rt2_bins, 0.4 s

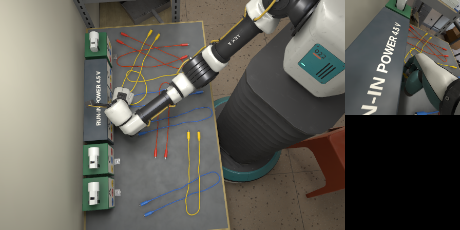R 455 -461 28, 18 -12 -98, -79 -61 -7, 0, tips 19 36 106, 19 56 108, 6 45 62, -10 43 56, -22 42 51. Base. Camera 554 -40 1094, -20 -20 -96, -71 70 0

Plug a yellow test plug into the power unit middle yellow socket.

0 131 128 132 128 128 128 254 128 134 124 129 122 124 128 128 128 128 128 128 128 128 128 128 128 128
